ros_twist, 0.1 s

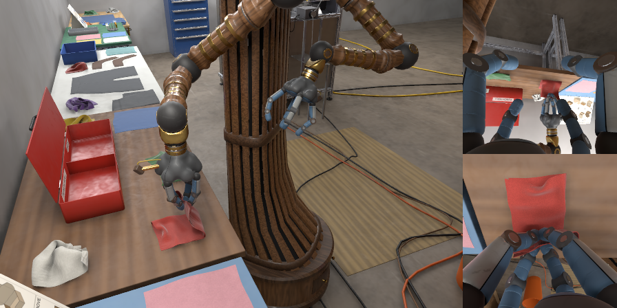R -79 -663 951, 0 -1 -100, -3 100 -1, 2, tips 0 -11 180, 11 -2 182, -2 11 182, -13 3 181. L 83 -223 1049, -27 -51 -82, 90 17 -41, 100, tips 0 60 179, 60 0 179, 0 -59 179, -60 0 179. Base. Camera 443 -1317 1599, -41 76 -51, 89 45 -3

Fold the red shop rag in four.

right_twist: {linear: {x: -0.054, y: -0.056, z: -0.050}, angular: {x: 0.14, y: -0.08, z: 0.00}}
right_gripper: {position: 0.000}
right_thumb: {thumb_x: 0.000, thumb_y: 0.000, thumb_z: 0.000}
right_index: {index_x: 0.000, index_y: 0.000, index_z: 0.000}
right_middle: {middle_x: 0.000, middle_y: 0.000, middle_z: 0.000}
right_ring: {ring_x: 0.000, ring_y: 0.000, ring_z: 0.000}
left_twist: {linear: {x: 0.000, y: 0.000, z: 0.000}, angular: {x: 0.00, y: 0.00, z: 0.00}}
left_gripper: {position: 0.100}
left_thumb: {thumb_x: 0.000, thumb_y: 0.000, thumb_z: 0.000}
left_index: {index_x: 0.000, index_y: 0.000, index_z: 0.000}
left_middle: {middle_x: 0.000, middle_y: 0.000, middle_z: 0.000}
left_ring: {ring_x: 0.000, ring_y: 0.000, ring_z: 0.000}
cmd_vel: {linear: {x: 0.000, y: 0.000}, angular: {z: 0.00}}
